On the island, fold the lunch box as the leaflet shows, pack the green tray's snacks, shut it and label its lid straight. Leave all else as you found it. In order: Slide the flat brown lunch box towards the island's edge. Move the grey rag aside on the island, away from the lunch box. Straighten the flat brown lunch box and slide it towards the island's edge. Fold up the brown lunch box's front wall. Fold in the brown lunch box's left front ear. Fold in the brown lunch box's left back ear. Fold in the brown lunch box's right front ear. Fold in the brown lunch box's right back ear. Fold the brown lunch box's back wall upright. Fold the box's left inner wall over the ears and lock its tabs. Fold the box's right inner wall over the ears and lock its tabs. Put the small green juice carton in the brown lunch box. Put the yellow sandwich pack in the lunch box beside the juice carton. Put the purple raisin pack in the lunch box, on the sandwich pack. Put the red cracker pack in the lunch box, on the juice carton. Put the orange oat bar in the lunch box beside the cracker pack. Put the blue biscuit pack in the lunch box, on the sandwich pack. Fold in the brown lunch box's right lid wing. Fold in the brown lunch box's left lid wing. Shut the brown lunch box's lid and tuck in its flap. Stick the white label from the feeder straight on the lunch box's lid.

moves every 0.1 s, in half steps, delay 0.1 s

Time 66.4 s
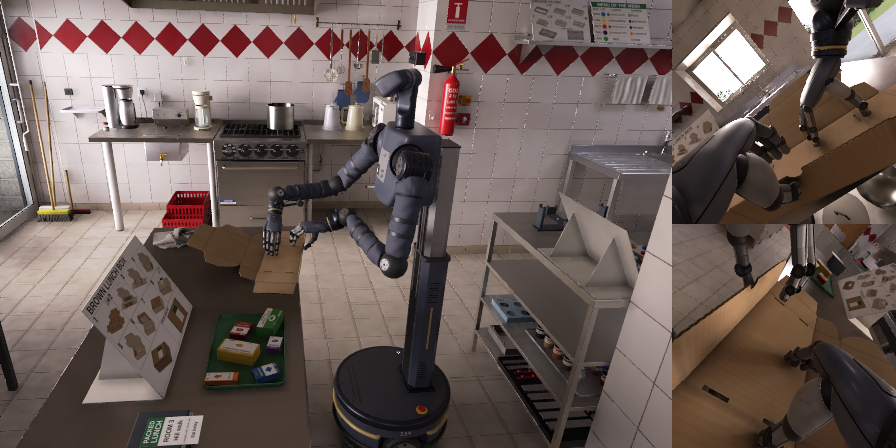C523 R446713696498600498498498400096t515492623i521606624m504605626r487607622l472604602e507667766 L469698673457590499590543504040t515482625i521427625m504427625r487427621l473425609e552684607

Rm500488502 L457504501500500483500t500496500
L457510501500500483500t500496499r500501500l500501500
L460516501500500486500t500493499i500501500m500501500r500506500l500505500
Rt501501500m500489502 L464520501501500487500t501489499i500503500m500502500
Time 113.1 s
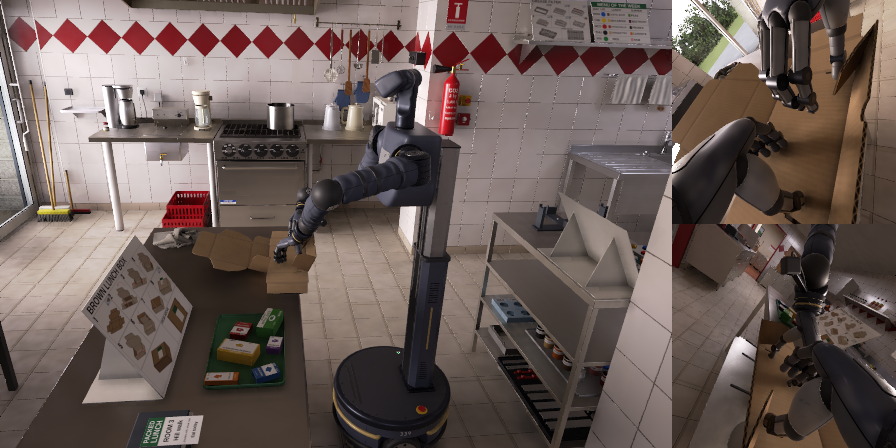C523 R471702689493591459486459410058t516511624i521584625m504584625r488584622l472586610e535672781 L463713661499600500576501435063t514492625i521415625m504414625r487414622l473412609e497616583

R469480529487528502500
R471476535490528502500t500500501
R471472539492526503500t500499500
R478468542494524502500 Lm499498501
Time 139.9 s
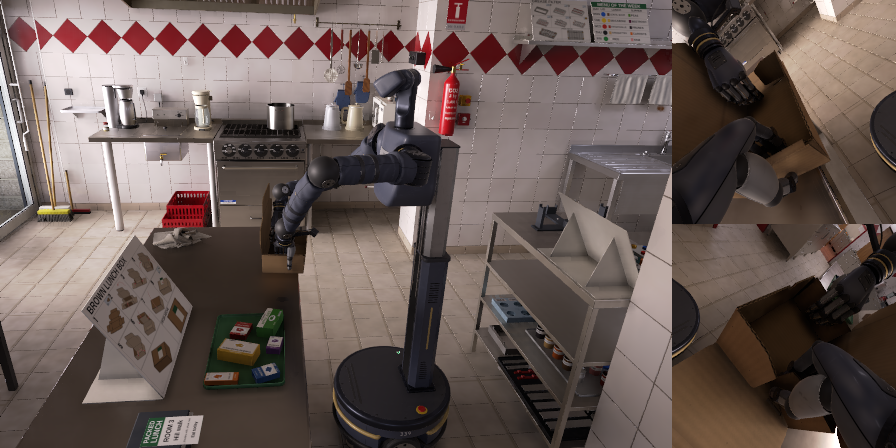C523 R449712702484599498525503403000t521541624i521554627m504547622r489547619l473548609e507661776 L463709648500600500512500401021t516467622i521433625m504430624r488427621l472430610e495599585

L498492497500500500500t500490498i500509498m500504500r500502500
R504514499 L498492497t500489497i500509498m500504500r500502500l500503500
Rt497529485m500499499 L499494498t500488496i500509497m500504499r500502500l500503500
L500494500t500487496i500510497m500504499r500502500l500504500
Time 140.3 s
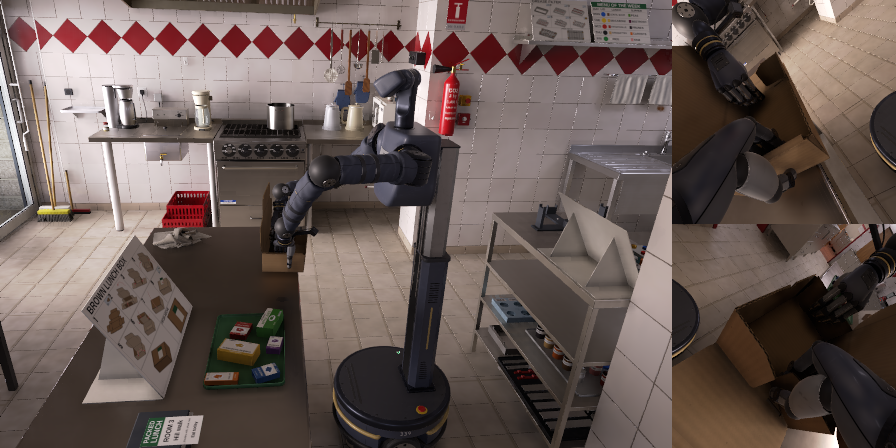C523 R449712702484599498525502403000t521541624i520554627m504547622r489547619l473548609e507661776 L463707647500600500512500401011t516463622i521438624m504434624r488430621l472434610e495598585

L498496501t500487495i499511497m500504499r500503500l500503499
L498496501t500486495i499511497
Lt500484494i499511497m500504500r500503499l501502499
Lt501482493i500511496m500504499r500503499
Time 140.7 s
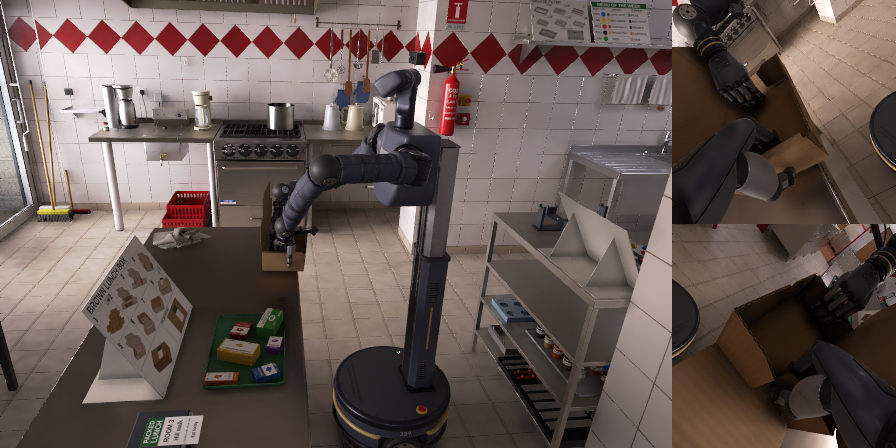C523 R449712702484599498525502403000t521541624i520554627m504547621r489547619l473548609e507661776 L463706647500600500512500401007t516462622i520442624m504438623r488433621l472436609e495597585

Lt501481492i500511496m500504499
Lt501480491i500513495m500504498l500501500
Lt501479491m500505499r500501500
Lt501477490i499514494m500505498r500502500
Lt502476489i498515494m500506498
L498500501t502475489r500502500
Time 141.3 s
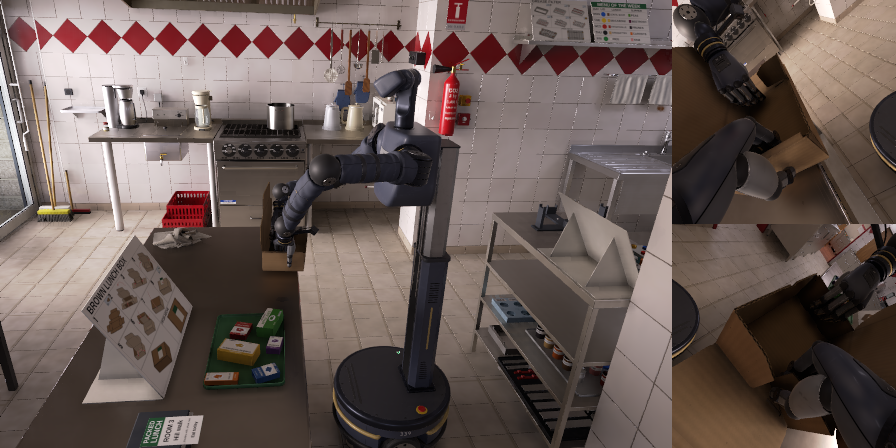C523 R449712702484599498525502403000t521541624i520554627m504547621r489547619l473548609e507661776 L463706647500600500512500401004t516461622i521443624m504440624r488437620l473436609e495597585

L498504501t502475488r500502500
L497510502i500516493m501507497l501502500
L497512502
L497512502
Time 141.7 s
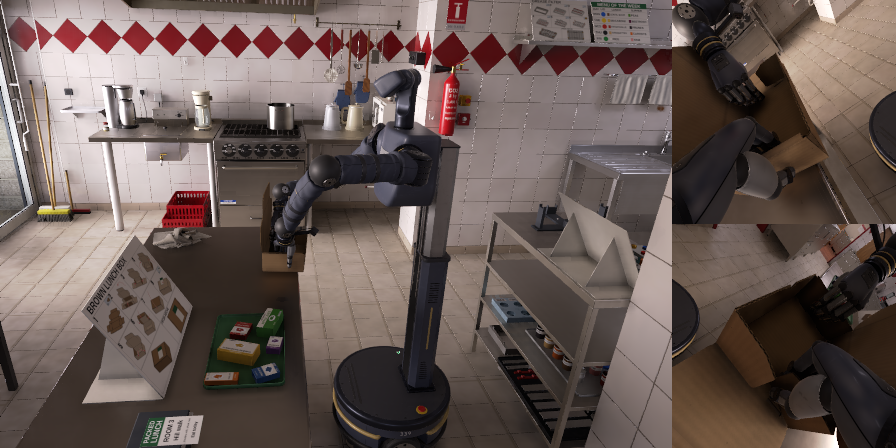C523 R449712702484599498525502403000t521541624i520554627m504547621r489547619l473548609e507661776 L463708647500600500511500401004t516461623i520443624m504440624r488438621l473437609e495599585

L497514502
L498514504
L497518502i500515494r500502500l499501500
L498522501
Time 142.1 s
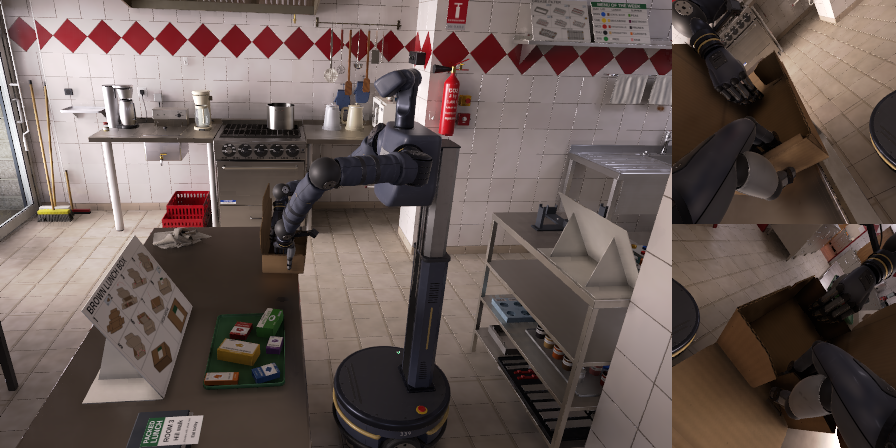C523 R449712702483599498525503403000t521541624i520554627m504547622r489547619l473548609e507661776 L463709647500600500512500401004t516461623i520443624m505441623r488438621l473438609e495600585

L498522501t503473486m500505498r500502500l500501500
L498522501
Rt496529485m501500500 Lt503473487r500503499l500502500
hold
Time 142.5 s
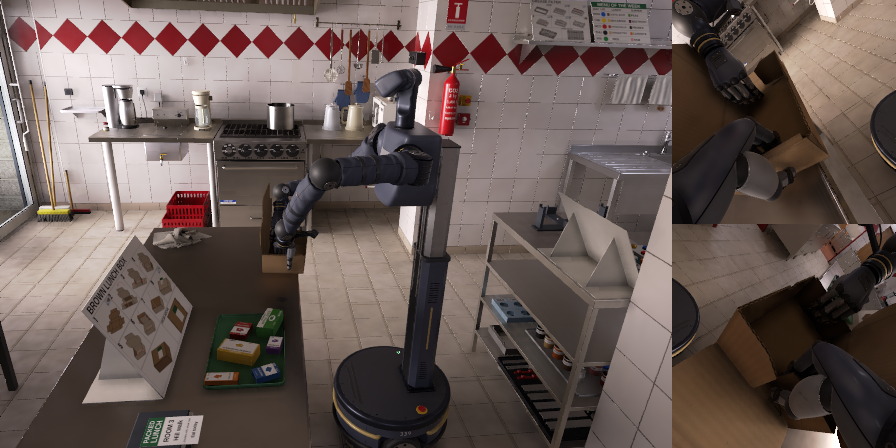C523 R449712702483599498525503403000t521541624i520554627m504547622r489547619l473548609e507661776 L463709647500600500512500401004t516461622i522444624m505441623r488439621l473438609e495600585

hold
Rm499498499 L498524501
L498526501
L500518500
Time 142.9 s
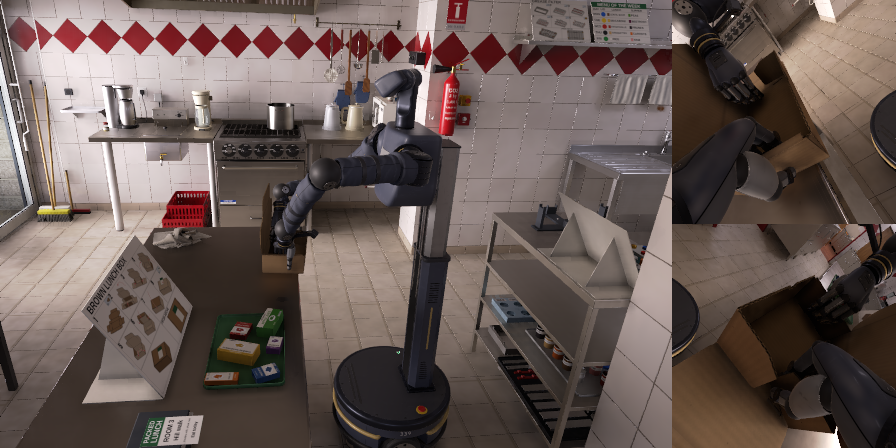C523 R449712702483599498525503403000t521541624i520554627m504547622r489547619l473548609e507661776 L463709647500600500511500401004t517462622i522444624m505441623r487439621l473438609e495600585

Rm500501500 L500510500t502474488i498513495m500504499l500502499
L498510501t502475489i498512495
Lt501482493i499509497m500503499r500502500l500502500
Rt493529485m501499499 Lt501494498i500503499m500501500r500501500l500500501
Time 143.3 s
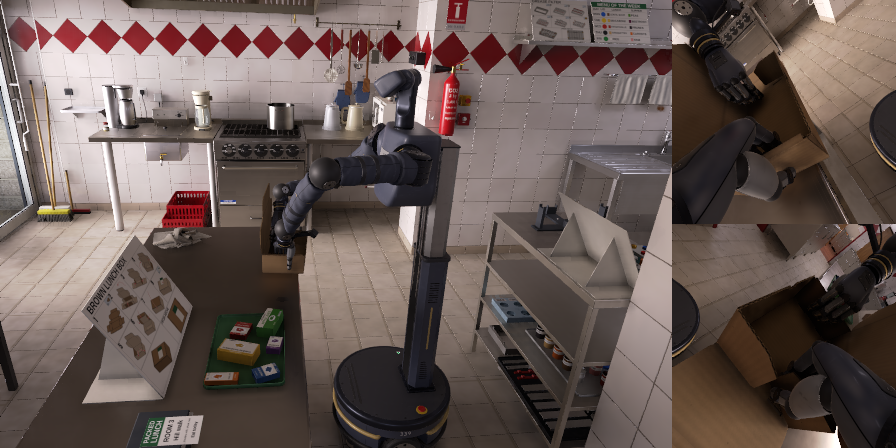C523 R449712702483599498525503403000t521541624i520554627m504548622r489547619l473548609e507661776 L463709647500600500511500401004t516462623i521444624m505441623r487439621l473439609e495600585

Lt501500500i501500500m500499500r500499500l500499500
Rt495529485m500499500 L498510501t500501500i501498500m500498500r500498500l500498500
L497504500t500499500i501500500m500499500r500499500l500499500
L490482500500506500500t500500499i500499500m500499500r500498500l500498500
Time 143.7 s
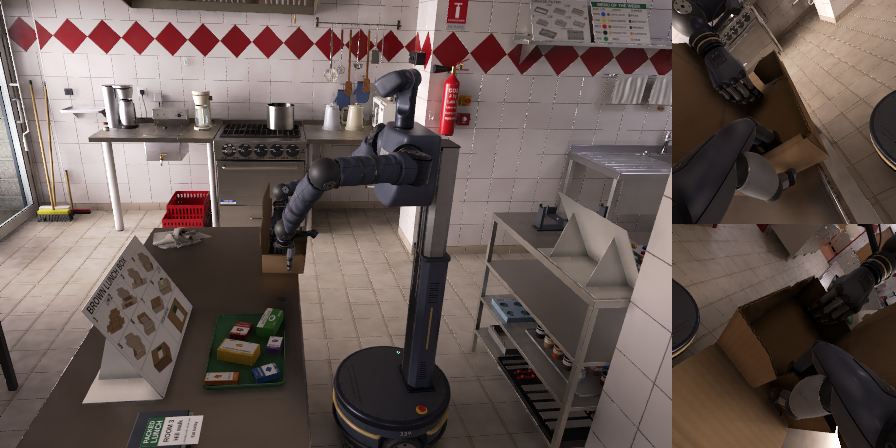C523 R449712702484599498525502403000t520541624i520554627m504548622r489547619l473548609e507661776 L463710647500600500511500401009t516465623i522442624m505440623r487438621l473437609e495600585

L483458500500510500500t500503499i500496500m500496500r500496500l500496500e501474502
L480444499500508500500t499508500i500491500m500493501r500495500l500493500e507470493
L486440498500506500500t499508501i500493500m500495501e515472480
L495442493502504499500i499495500r500498500e519478472
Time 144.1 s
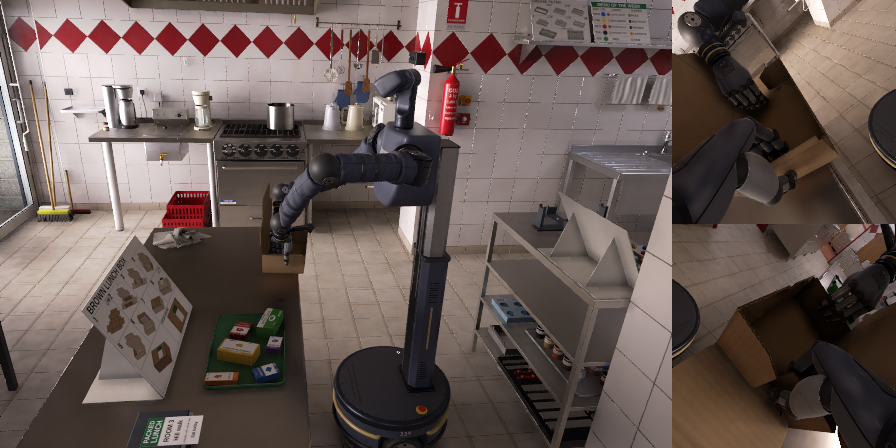C523 R449712702484599498525502403000t520541624i520554627m504548622r489547619l473548609e507661776 L460700647500600500506500400020t516470623i522436625m505434624r487434621l473431610e496594583

L501446487507500500500i499498501m500499501e527488459
L507472478514500500500t500501501r500499500e536518443
L508502470517500500500e536544443
L504522475512500499500e522542465
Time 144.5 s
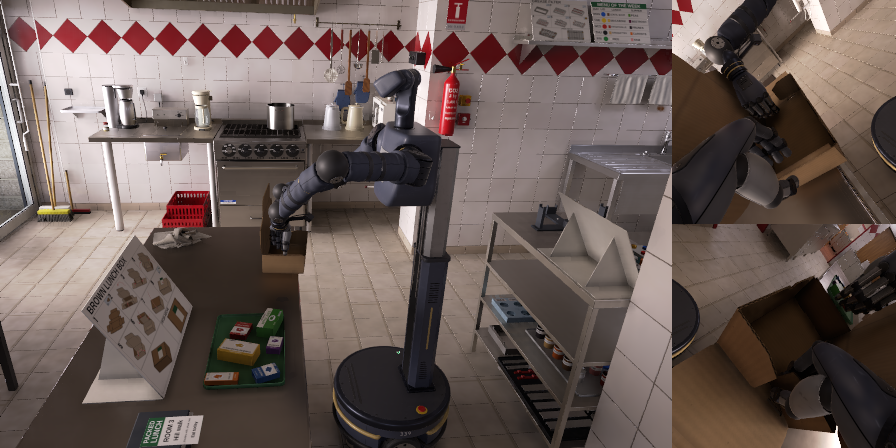C523 R449712702484599498525502403000t520541624i520554627m504548622r489547619l473548609e507662776 L461691644499600507505507400026t515474624i521432625m504433625r487432621l473430610e503597573

L499526491m500499500e506532488
L498526501e497520502
L500526503e498518501
L500526497i500498501e497518502
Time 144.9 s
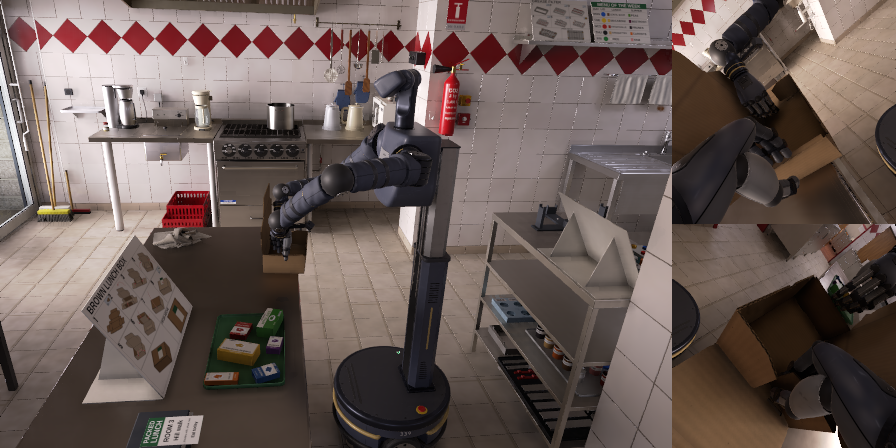C523 R450712702483599498525502403000t520541624i520555627m504548622r489547619l473548609e507662776 L461695642499599511505511401025t515474624i521434625m504433625r487432621l473430610e504601571

Li500496501m499499501e498512501
hold
Li500495502
L499524496m500499501
